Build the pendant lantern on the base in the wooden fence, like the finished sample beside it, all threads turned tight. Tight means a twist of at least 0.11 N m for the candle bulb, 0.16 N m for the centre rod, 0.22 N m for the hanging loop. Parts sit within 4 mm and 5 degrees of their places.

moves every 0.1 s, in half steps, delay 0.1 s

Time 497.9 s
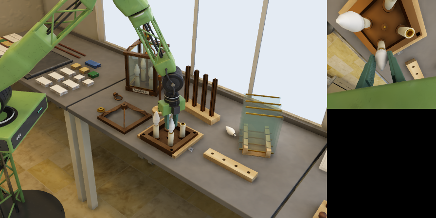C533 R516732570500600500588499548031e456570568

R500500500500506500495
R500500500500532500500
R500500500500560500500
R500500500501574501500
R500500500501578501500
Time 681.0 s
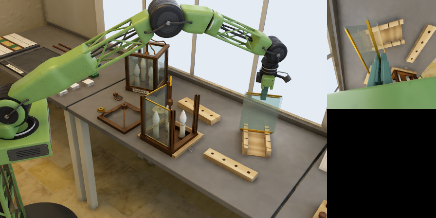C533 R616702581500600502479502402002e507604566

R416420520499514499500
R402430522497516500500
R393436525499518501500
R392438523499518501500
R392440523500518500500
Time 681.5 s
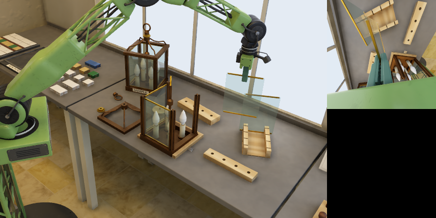C533 R591683587501600501465501406002e488577568

R391438525500518500500
R391438525499520501500
R391440525499520501500
R392440526499518501500
R392438523499518499500
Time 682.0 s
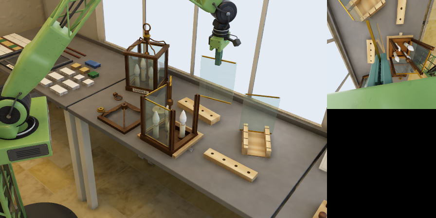C533 R562667594502600500449501414002e463553571

R392440526499518499500
R391446525499518501500
R401460524499516501500
R413474520500516500500
R440494513500510500500
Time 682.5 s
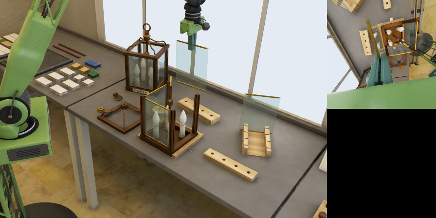C533 R534654600503600498436500423002e438537571

R469512508500506500500
R490514504
R496504501
hold
hold
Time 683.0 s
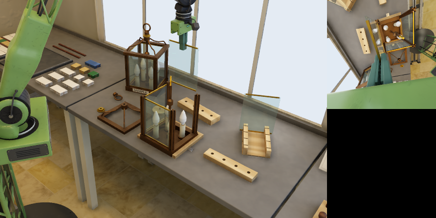C533 R528655602503600498433500426002e431534571

hold
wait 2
R500502500
R501506499
R500508497
R499510499
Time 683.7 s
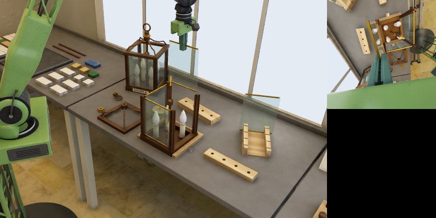C533 R528656602503600498433500426002e432534572

R499508501
R499504504
R497502503
R497504500
R500508500
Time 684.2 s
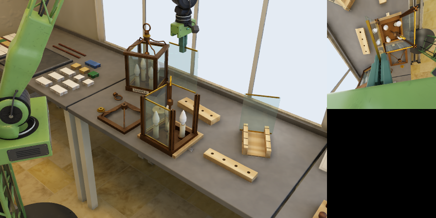C533 R527658602503600498433500426002e432534572

R501508499
R501506499
hold
hold
hold
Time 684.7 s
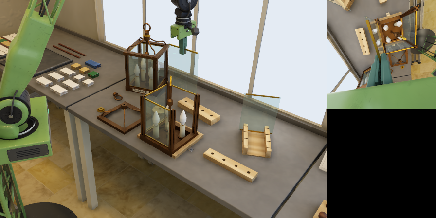C533 R528660602503600498433500426002e433535572

R503510497501500504500
R509526495504500507500
R509548495
R503564497
R497578500
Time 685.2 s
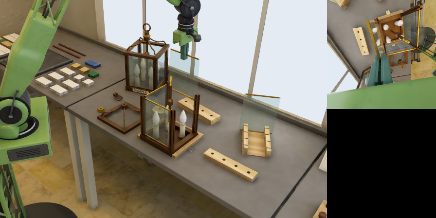C533 R529668601500600500433500426002e438537572

R500592500
R500598500
R500598500
R500596500
R500592500
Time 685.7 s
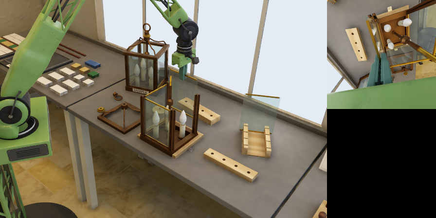C533 R529693601500600500433500426002e451546576

R499576499
R499556499
R499534499
R500520500
R500508500
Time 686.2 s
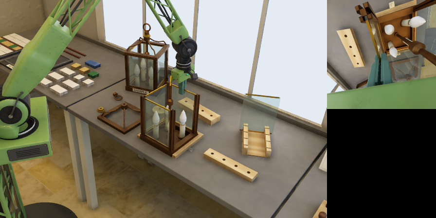C533 R529710601500600500433500426002e462554580

R500502500500500500512
hold
hold
hold
hold
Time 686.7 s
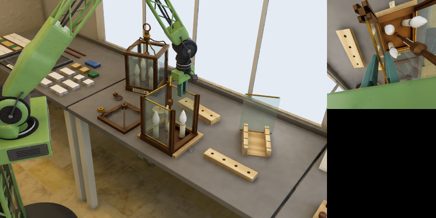C533 R529711601500600500433500426018e463555580

hold
hold
R500480500
R501458501500500500508
R506440500500498500500
R521436499500496500500
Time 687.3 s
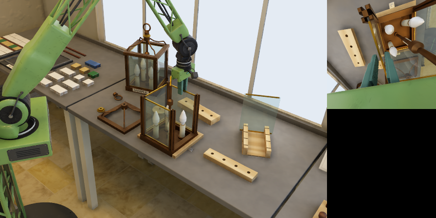C533 R529706601500600500433500426018e460553579

R555448497500490500500
R591466496499484501500
R616488497499482501500
R625496497500480500500
R627500494500478500500
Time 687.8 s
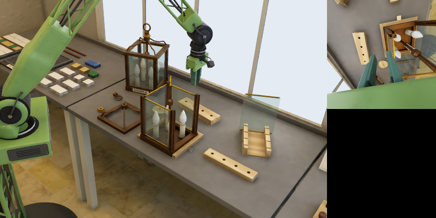C533 R547695600499600499441499419026e463555577

R632504495499478499500
R627502497499478499500
R623500495499478499500
R620504495499480499500
R613504496499482499500
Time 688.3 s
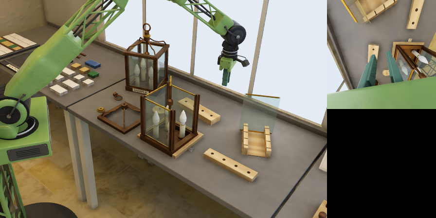C533 R580694599499600499459498409026e483573576

R606506498500482500500
R602510496500484500500
R595520495499484499500
R585526496499486499500
R559530498500490497500
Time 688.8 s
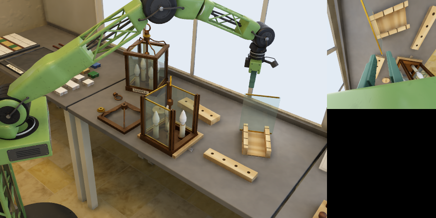C533 R608696597499600498474497403026e502597577

R534532498501494499500
R513518499
hold
R501502501499500499500
hold
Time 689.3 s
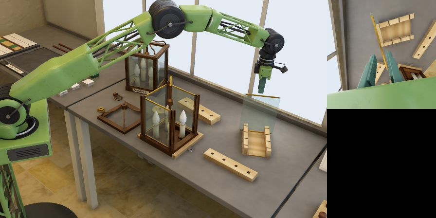C533 R617702597499600498479498402026e508609576

R499500501
hold
hold
hold
R509518495
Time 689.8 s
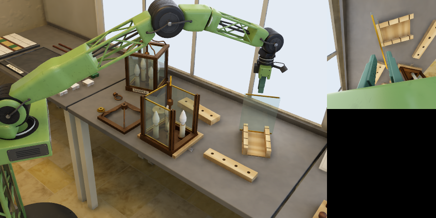C533 R617702597500600497479497402026e508608577

R517534489
R516548490
R507548496
R501540499
R501532499
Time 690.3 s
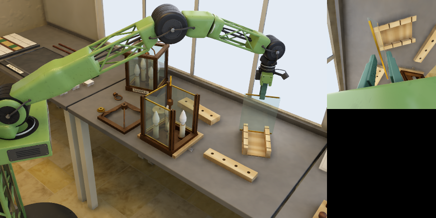C533 R620711595500600498479497402026e511615576

hold
R500504500
hold
R500500500500500500474
hold
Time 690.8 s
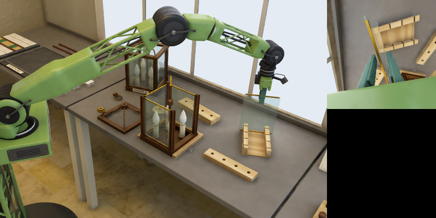C533 R620715595500600497479497402026e512616576

hold
hold
hold
hold
hold
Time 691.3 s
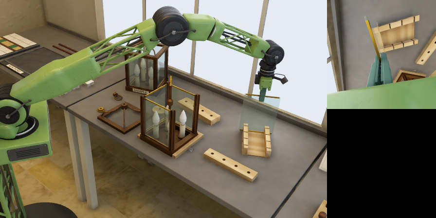C533 R620715595500600497479497402003e512616576

hold
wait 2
R500480500
R500460500
R497438500
R492428497500498500500
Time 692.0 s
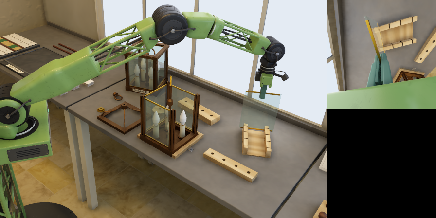C533 R620709595500600498479497402002e511615576

R468420489500488500500
R440420480500480500500
R417424477500474500500
R407436473501470501500
R399442470501466501500
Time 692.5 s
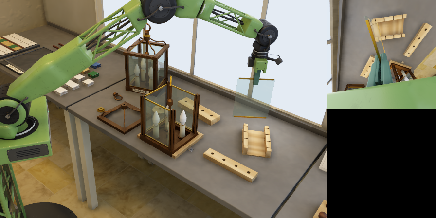C533 R606690591500600498495498400002e500593573

R393438467503464500500
R390436470503462500500
R390438470501462501500
R389440468500464500500
R389438468500464500500
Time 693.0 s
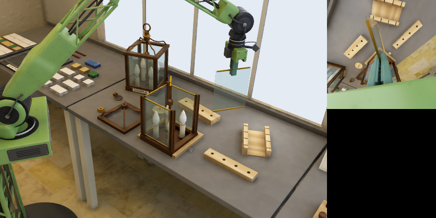C533 R577674583501600500529500404002e476564567

R389438468501462501500
R392438468503462500500
R390440467501462499500
R387444467500462500500
R397458471500466500500
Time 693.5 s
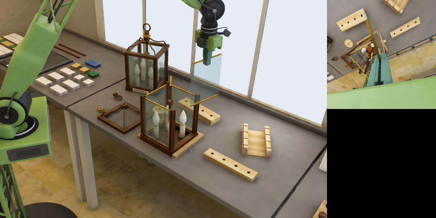C533 R547658574502600502560500420002e448541560

R411474474500470500500
R439496483500480500500
R468512492501488501500
R489514497
hold
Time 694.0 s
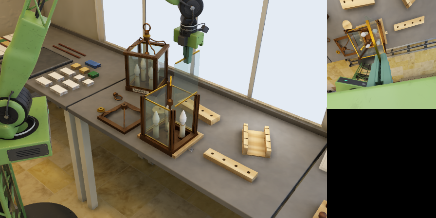C533 R530656570502600503575501434002e431532556

hold
hold
hold
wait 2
R501500499
R503504500
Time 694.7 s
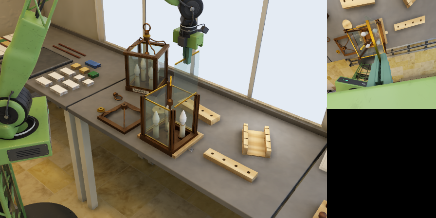C533 R530656570502600503575501434002e431532556

R503508500
R503510500
R499508499
R497504497
R496502496
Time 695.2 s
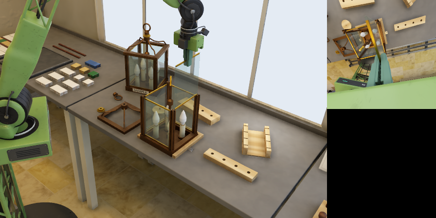C533 R530658570502600503575501434002e433532556

R497506497
R500508500
R501508501
R501506501
hold
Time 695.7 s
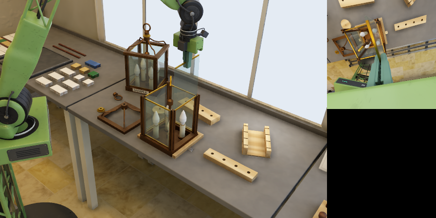C533 R530660569502600503575501434002e433533556

hold
hold
R503510506496500501500
R505524509493500501500
R505546509
R500562503499500501500
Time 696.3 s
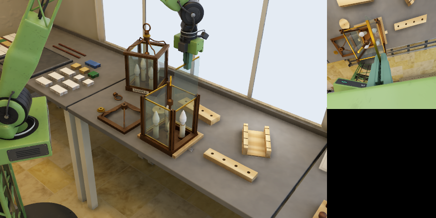C533 R531663570501600500575500433002e436534557

R500580500
R501594501
R500596500
R497596500
R500598500
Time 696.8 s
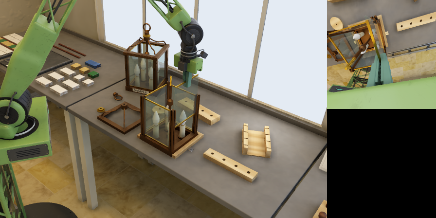C533 R531685571500600500575500433002e449541559

R500594500
R500576500
R499554499
R499534499
R500522500
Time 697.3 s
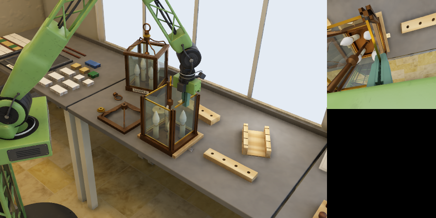C533 R531708571500600500575500433002e462551561

hold
R500502500500500500512
hold
hold
hold
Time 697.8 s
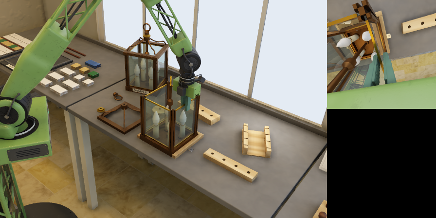C533 R531711571500600500575500433018e465553562

hold
hold
R500482500
R500460500
R497436500
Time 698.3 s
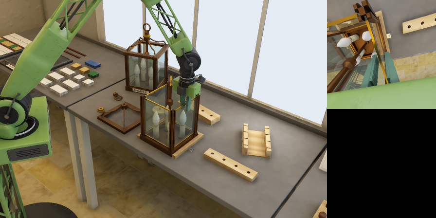C533 R531710571500600500575500433018e464552561

R500424500
R500432500
R500452500
R500478500
hold
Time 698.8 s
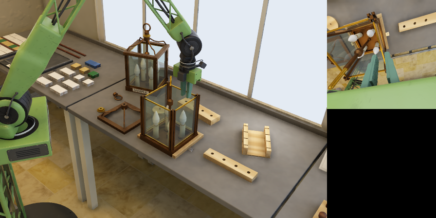C533 R531693571500600500575500433018e453545560

hold
hold
hold
B501498503
B503494508
B506490514
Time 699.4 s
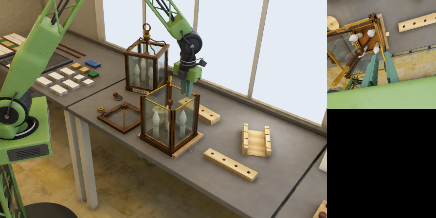C533 R531692571500600500575500434018e453544560

B509486520
R501500501 B511481526
B513477531
B515473536
B516468541
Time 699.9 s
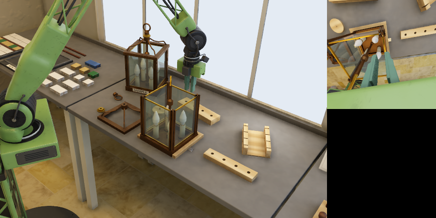C533 R536692581500600500581500441018e458544562

B517462546
B518458550
B519453554
B518449557
B516444561
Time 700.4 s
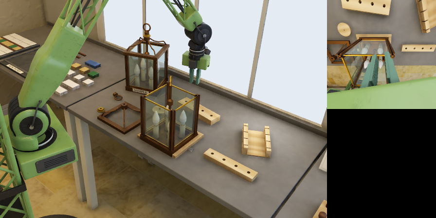C533 R542692598500600500590500457018e469544566

B515440563
B513437566
B510434568
B507431569
B504429570
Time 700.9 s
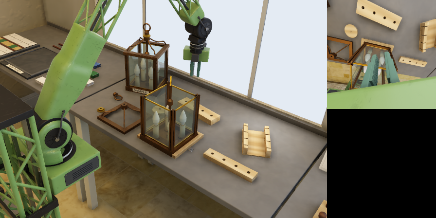C533 R543692615500600500598500480018e480544567

B500429570
B496430571
B492431570
B489433569
B486435567
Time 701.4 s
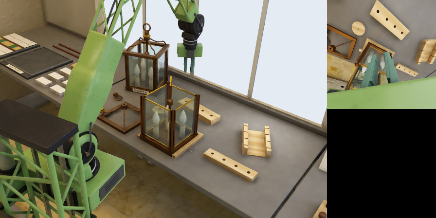C533 R536692624500600500600500506018e488544562

B483439565
B482443562
B481447560
B479452557
B478457553
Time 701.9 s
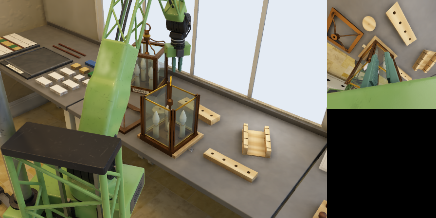C533 R522693625500600500596500529018e490544553

B479462548
B480467543
B482471539
B484476534
B486481529
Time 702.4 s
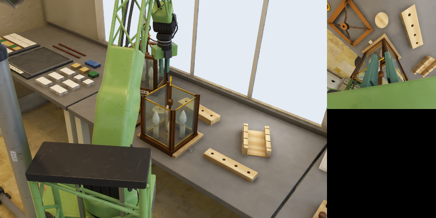C533 R507692620500600500589500545018e489544544

B488485523
B491489518
B494492512
B497496506
hold
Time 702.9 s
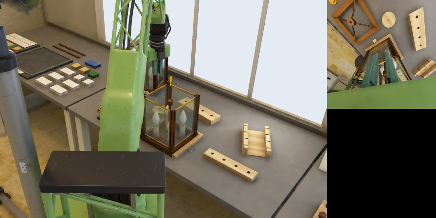C533 R500692617500600500586500551018e487544540

hold
R499502501500500500534
R486512503500496500500
R467524506500494500500
R446544513500490500500
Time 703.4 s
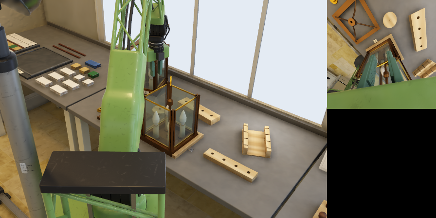C533 R498694618500600500585500553034e486545540

R429558516500484500500
R413570520500480500500
R406576521500480500500
R405580519500480500500
R409582518500482503500
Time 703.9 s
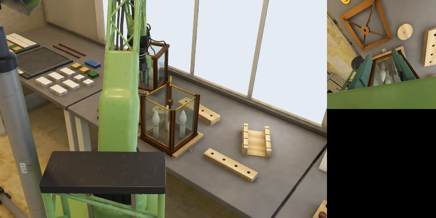C533 R477711623500600500576500565052e476553553

R420580515500484503500
R436578514500486500500
R457564511500490500500
R477544505
R493520501501498501500
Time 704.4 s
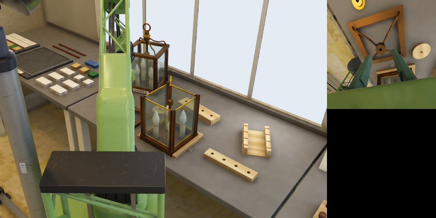C533 R460731626500600499567501574052e464567568

hold
hold
hold
hold
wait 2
R501514499
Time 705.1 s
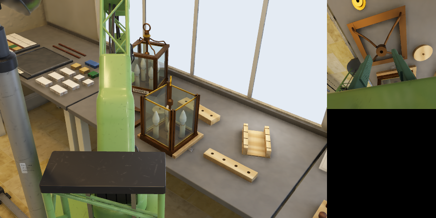C533 R460732626500600500567501575052e463568569

R501528499
R500538500
R499538499
R500532500
R500522500
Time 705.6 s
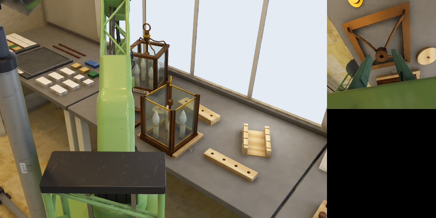C533 R460740626500600500567501575052e463573574

R500510500
hold
hold
R500498500500500500468
hold
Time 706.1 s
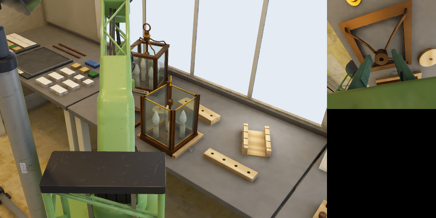C533 R460742626500600500567501575052e463575576

R500500500
hold
hold
hold
hold
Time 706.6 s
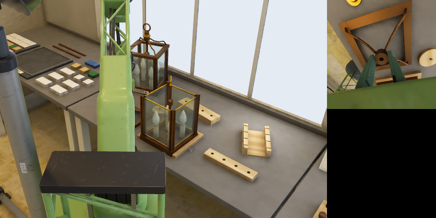C533 R460742626500600500567501575032e463575575

hold
R500482500
R501458499
R509424495
R516396490
R520380486
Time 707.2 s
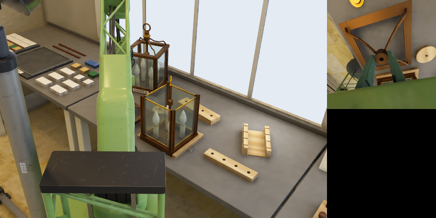C533 R460734626500600499567501575031e464569570

R520376483
R523376483
R526374484
R527374482
R526376481
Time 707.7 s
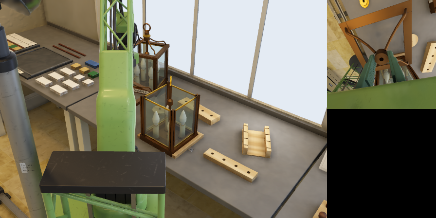C533 R466702621499600499567501575031e468549548

R526376481
R527376482
R530378479
R534380478
R543386470
